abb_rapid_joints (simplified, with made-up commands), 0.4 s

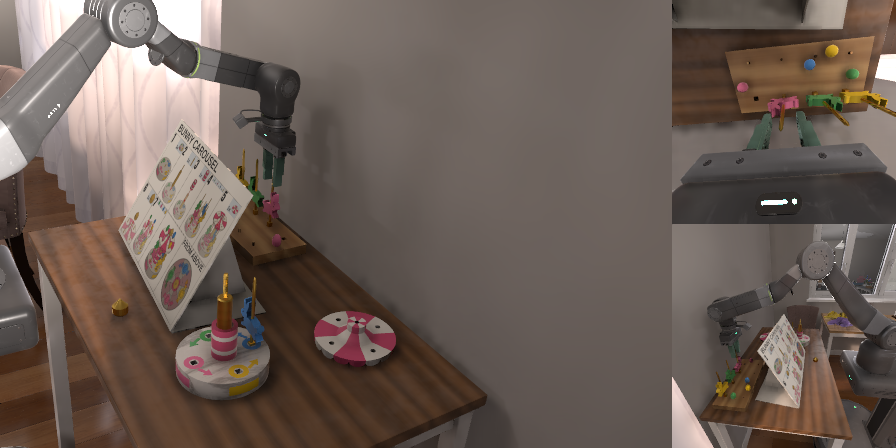R joints -12 59 47 0 74 11, 735 74 952, 0 0 -100, -1 100 0, 35. Torso joints 478. Base. Camera 10 -1172 1570, 53 72 -45, 83 -55 10
MoveAbsJ [-11.7,58.9,47.2,0.0,74.1,11.4], v10, fine, tool0;
g_MoveTo 35.0;
Set_torso [478.4];
Set_base [0.0,0.0,0.0];

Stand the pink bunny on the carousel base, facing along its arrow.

MoveAbsJ [-11.7,59.6,47.9,0.0,72.5,11.3], v40, fine, tool0;
Set_base [-0.1,-0.1,0.0];
